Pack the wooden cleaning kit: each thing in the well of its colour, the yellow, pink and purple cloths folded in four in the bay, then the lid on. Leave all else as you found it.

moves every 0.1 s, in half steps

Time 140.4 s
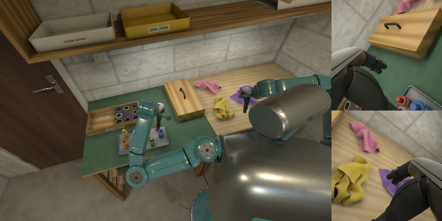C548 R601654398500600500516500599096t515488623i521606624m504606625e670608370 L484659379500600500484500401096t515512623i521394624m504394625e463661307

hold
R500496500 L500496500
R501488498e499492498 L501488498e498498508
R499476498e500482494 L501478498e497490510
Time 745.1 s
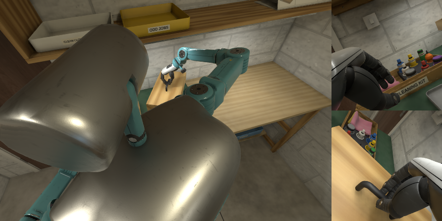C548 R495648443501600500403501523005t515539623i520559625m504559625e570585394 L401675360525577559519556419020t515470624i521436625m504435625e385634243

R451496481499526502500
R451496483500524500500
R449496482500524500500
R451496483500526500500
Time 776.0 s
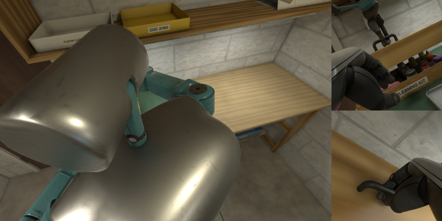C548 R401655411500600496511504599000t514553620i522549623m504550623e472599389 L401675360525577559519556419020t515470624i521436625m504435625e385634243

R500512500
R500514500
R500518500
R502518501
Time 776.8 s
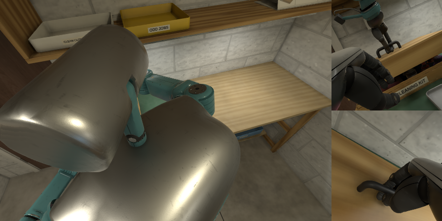C548 R401663411500600496511504599000t514553620i522549623m504550623e471602387 L401675360525577559519556419020t515470624i521436625m504435625e385634243

R500518500
R500514500
R500512500
R500510500
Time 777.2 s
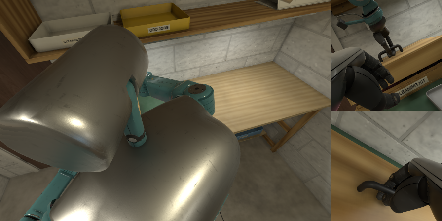C548 R401667411500600496511504599000t514553620i522549623m504550623e471604386 L401675360525577559519556419020t515470624i521436625m504435625e385634243

R500506500
R500502500
R500500500
hold
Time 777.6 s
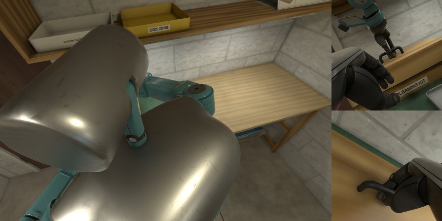C548 R401669411500600496511504599000t514553620i522549623m504550623e471605386 L401675360525577559519556419020t515470624i521436625m504435625e385634243

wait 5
R500498500
hold
hold
R500498500499498502500
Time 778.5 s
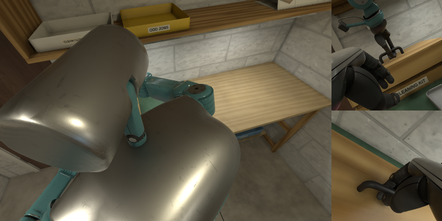C548 R401669411500600496510504599000t514553620i522549623m504550623e471605386 L401675360525577559519556419020t515470624i521436625m504435625e385634243

hold
R500498500
hold
hold
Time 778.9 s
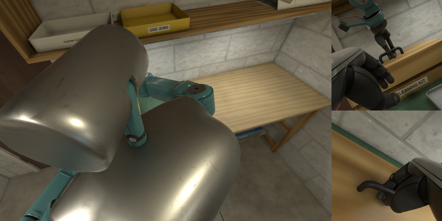C548 R401669411499600496510504599000t514553620i522549623m504550623e471605386 L401675360525577559519556419020t515470624i521436625m504435625e385634243

hold
R500498500
hold
R500500500
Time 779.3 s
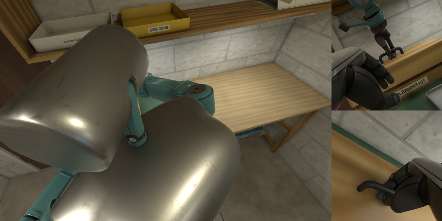C548 R401669411499600496510504599000t514553620i522549623m504550623e471605386 L401675360525577559519556419020t515470624i521436625m504435625e385634243

R500502500
hold
R500500500
R500500500
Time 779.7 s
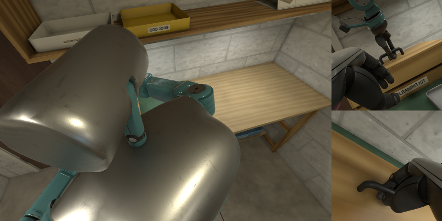C548 R401670411499600496510504599000t514553620i522549623m504550623e471606386 L401675360525577559519556419020t515470624i521436625m504435625e385634243

R500502500
hold
R500500500
R500500500
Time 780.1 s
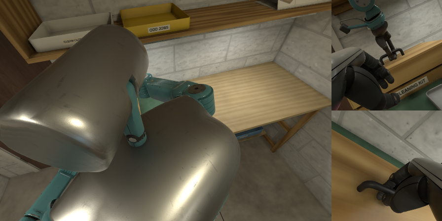C548 R401671412499600496510504599000t514553620i522549623m504550623e471606386 L401675360525577559519556419020t515470624i521436625m504435625e385634243

R501502498t505515492
hold
R500500500
R500500500
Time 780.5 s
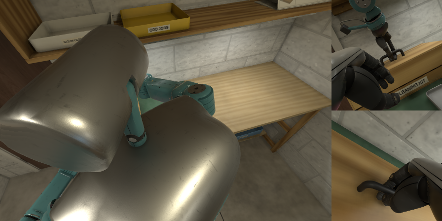C548 R401671411499600496510504599000t514553620i522549623m504550623e471606386 L401675360525577559519556419020t515470624i521436625m504435625e385634243

R500502500
hold
R500500500
hold
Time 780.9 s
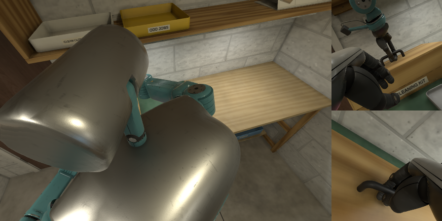C548 R401672411499600496510504599000t514553620i522549623m504550623e471607385 L401675360525577559519556419020t515470624i521436625m504435625e385634243

R500500500
hold
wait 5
R500500500
R500506500
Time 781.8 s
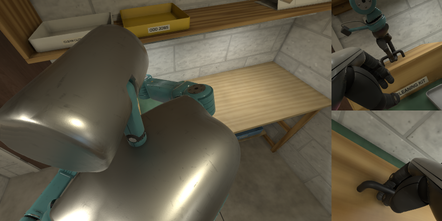C548 R401672412499600496510504599000t514553620i522549622m504549623e471607385 L401675360525577559519556419020t515470624i521436625m504435625e385634243

R500512500
R500516500
R500522500
R501528498
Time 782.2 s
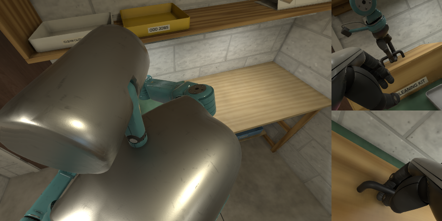C548 R401673412499600497510503599000t514552620i522548622m504549622e470607384 L401675360525577559519556419020t515470624i521436625m504435625e385634243

R501532498t505518490i498487494m501495498
R501534498
R502536499
hold
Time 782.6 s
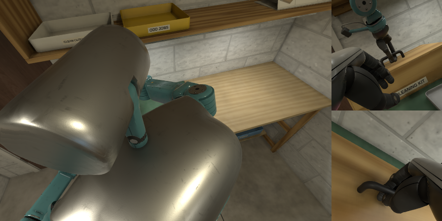C548 R401673412498600498510502599000t514552620i521548622m505549622e470608384 L401675359525577559519556419020t515470624i521436625m504435625e385634243

Rt505519489m500495498
R502538499
hold
hold
R503536497
hold
hold
hold
R503538497
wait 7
R503534497
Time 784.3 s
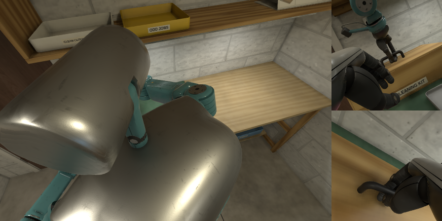C548 R401673412498600498510502599000t513552619i521547622m504549622e470608384 L401675359525577559519556419020t515470624i521436625m504435625e385634243

R503530497
R503526497
R503522497
R502518499
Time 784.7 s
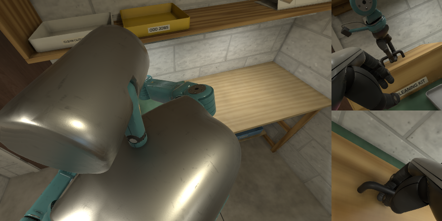C548 R401673412498600497510503599000t513552619i521548622m504549622e470608385 L401675360525577559519556419020t515470624i521436625m504435625e385634243

R502514499
R502510499
R502506499
R502502499
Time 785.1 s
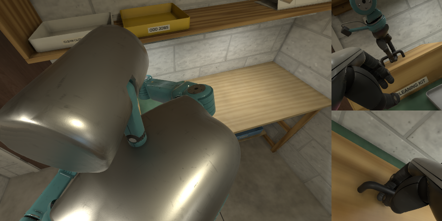C548 R401672412499600496510504599000t513552619i521548622m503549622e471607385 L401675360525577559519556419020t515470624i521436625m504435625e385634243

R502500499
R502498499
R502496499i499486493
R502494501t506518490
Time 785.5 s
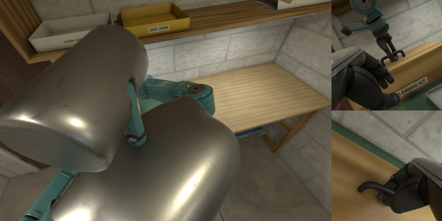C548 R401672412499600496510504599000t513552619i521548622m503549623e471607385 L400675360525577559519556419020t515470624i521436625m504435625e385634243

R500494500
R500494500
R500494500
hold
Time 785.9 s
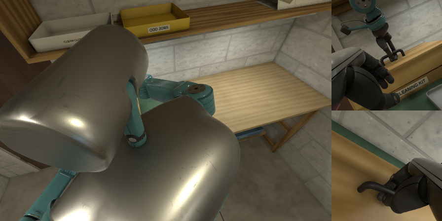C548 R401671412499600496510504599000t513552619i521548622m503549623e471607385 L400675360525577559519556419020t515470624i521436625m504435625e385634243

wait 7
R500500500
R500502500
hold
R501500498
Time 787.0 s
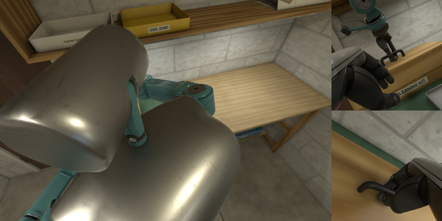C548 R401672412499600496510504599000t513552619i521548622m503549623e471607385 L401675360525577559519556419020t515470624i521436625m504435625e385634243

R501500498
R500500500
R500500500
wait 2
R500500500t503509496i499493497m501497499
Rt500499500i500499500m500499500
Ri500501500m500501500
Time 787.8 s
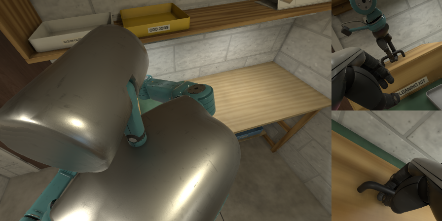C548 R401672412499600496510504599000t513552620i521548622m503549623e471607385 L401675360525577559519556419020t515470624i521436625m504435625e385634243

Rt500498500i500502500m500502500
Rt500497500i500503500m500503500
Rt500496501i500504501m500504501
Rt500485503i500513502m499510501
Rt500478505i501521504m500511503
Rt500476505i502525504m500512503
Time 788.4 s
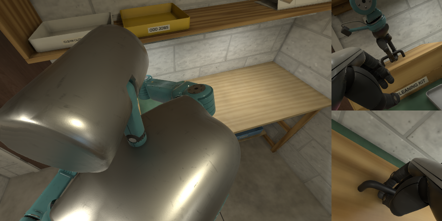C548 R401672412499600496510504599000t513550618i522555622m503555622e471607385 L401675360525577559519556419020t515470624i521436625m504435625e385634243

Rt500477505i501515504m500511503
Rt501490501i500508502m501506501
Rt501495501i499504502
Rt501498501i498504501
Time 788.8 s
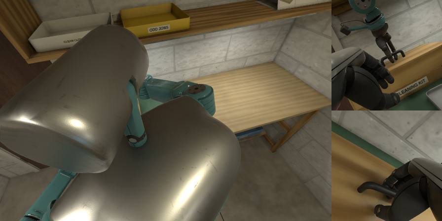C548 R401671412499600497510503599024t514528623i522567625m504566625e471607385 L401675360525577559519556419020t515470624i521436625m504435625e385634243

hold
R504506501t501493501i498511500m500507500
Rt501489501i498518499m500512500
R503506503501498498500i498519499
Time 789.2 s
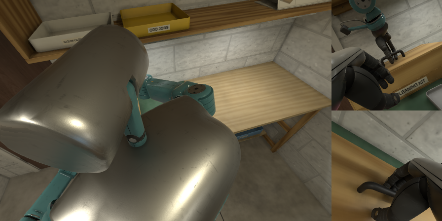C548 R401671412499600497509503600042t515519624i520577625m504575625e471607385 L401675360525577559519556419020t515470624i521436625m504435625e385634243

R503504503501496498500i499515499
R503502503501496498500
R503502503500496500500i500503500
R501500502500494500500i502495501
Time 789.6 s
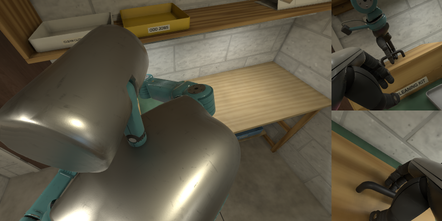C548 R401672412500600498506502600052t515516625i519588624m504577625e472607386 L401675360525577559519556419020t515470624i521436625m504435625e385634243

R501500502500494500500i502491501
R501498502500494500500i502491501m500502501
R499498502502494501500i501493500m500501500
R499498502
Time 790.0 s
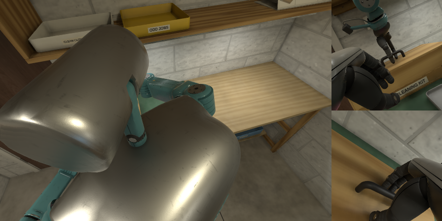C548 R401671413500600499502501600048t515515625i521578625m504579625e473607387 L401675360525577559519556419020t515470624i521436625m504435625e385634243

R500498500500498500500i500499500
hold
R500500500i500501500
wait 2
R500498500t500494500i500506500m500505500 Lt500506500i500494500m500494500
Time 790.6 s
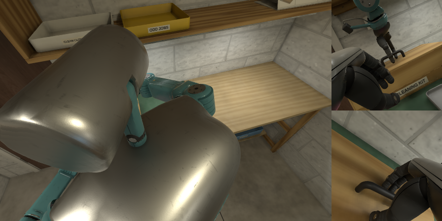C548 R401671413500600498501502600048t515515625i521578625m504579625e473607388 L401675360525577559519556419020t515471624i521436625m504435625e385634243

R502494501t500489500i500511500m500511500 L501500498t500512500i500488500m500488500
R502486501501498498500t500484500i500516500m500515500 L501498498t500517500i500484500m500484500
R500480500502496499500t500482500i500517500m500517500 L501498496t500518500i500482500m500482500
R500474500502496501500t500482498i500517499m500518500 L502498494t500519500i500482500m500482500
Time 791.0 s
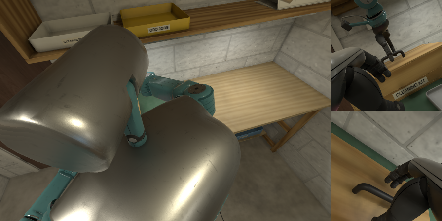C548 R402668413500600499499501600086t515497625i521598626m504597625e474606389 L401675359525577559519556419057t515489624i521417626m504416625e385634242

R502468501500496500500 L502498494t500519500i500482500m500482500
R504464501500496500500 L502496492t501515500i500483499m500482500
R506462500500494500500e512476518 L503494490t500514499i500487499m500486500
R513464497500490500500e522476525 L503494490i500492499
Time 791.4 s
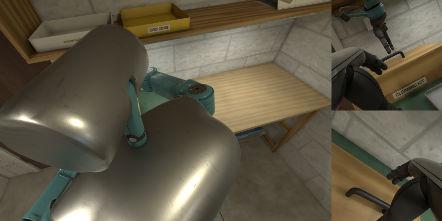C548 R403660413500600500495500600096t515488623i521606624m504606625e476602392 L401674357525577559519556419096t515509624i521396625m504396626e385634240

R524468496502486501500 L501494488t500505499
R536476497500480500500 L501496488
R547480496500476500500 L503494488
R558488493501470498500 L503494488
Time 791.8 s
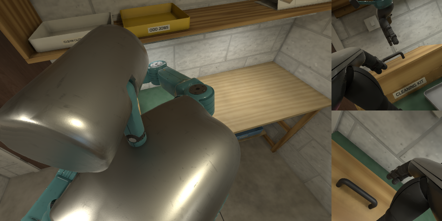C548 R411655412500600501479499598096t515488623i521606624m504606625e487599400 L402672355525577559519556419096t515512623i521396625m504394626e385634238

R565494490501466498500 L503494488
R569498489498466499500 L503494488
R571498490498466499500e592488529 L503492488
R570498492498466499500e591482522 L502492486
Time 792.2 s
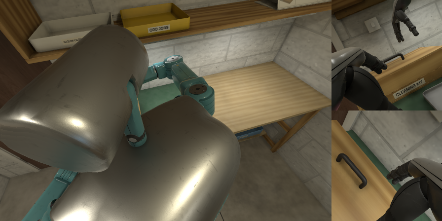C548 R426654410500600501455499589096t515488623i521606624m504606625e506598407 L402671352525577559519556419096t515512623i521396625m504394625e385633235

R570498492498466499500 L502494486
R571500490498466499500 L504494486
R571500490499466498500 L504494486
R571500490501466498500 L502494486
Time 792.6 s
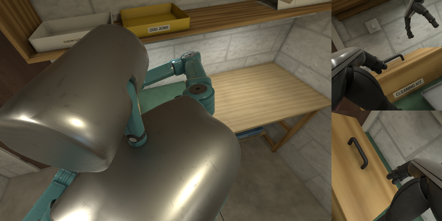C548 R442654408500600501433499574096t515488623i521606624m504606625e526595410 L403669349525577559519556419096t515512623i521396625m504394625e385632232

R571500490500466500500 L502494486
R570498492498466499500 L502492486
R570498492498466499500 L504492486
R570498492498466499500 L502494486
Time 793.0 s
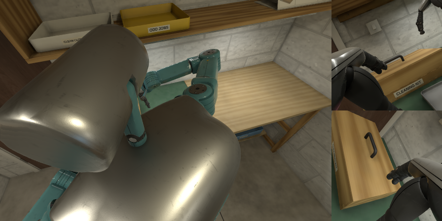C548 R457653406500600501416499555096t515488623i521606624m504606625e546592406 L403668346525577559519556419096t515512623i521396625m504394625e385631229

R571498490498466499500 L504494486
R564500492500468500500 L502494486
R556500492500472500500 L501494488
R545500493498478499500 L502496492
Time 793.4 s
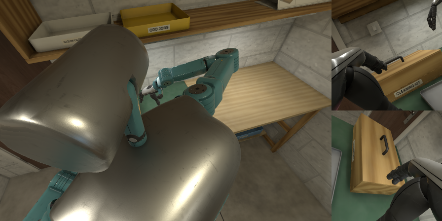C548 R470653404499600501406499535096t515488623i521606624m504606625e563588399 L404667343525577559519556419096t515512623i521396625m504394625e385630226

R534500497498484499500 L502496494
R521500499501490498500 L499498496
R511500499
R502500499500498500500
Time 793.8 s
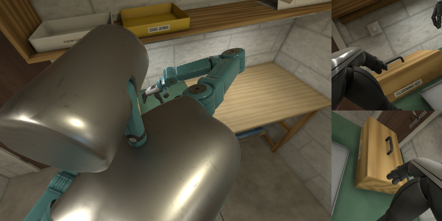C548 R474653404500600501404500528096t515488623i521606624m504606625e568587395 L404666343525577559519556419096t515512623i521396625m504394625e385630225

R500500500
hold
hold
hold
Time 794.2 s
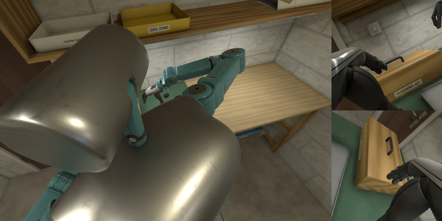C548 R474653404500600501404499528096t515488623i521606624m504606625e568586395 L404666343525577559519556419096t515512623i521396625m504394625e385630225

hold
hold
hold
hold
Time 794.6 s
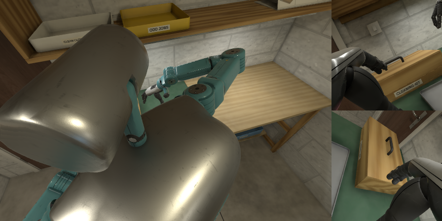C548 R474653404500600501404499528096t515488623i521606624m504606625e568586395 L404666343525577559519556419096t515512623i521396625m504394625e385630225

hold
hold
hold
hold
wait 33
done
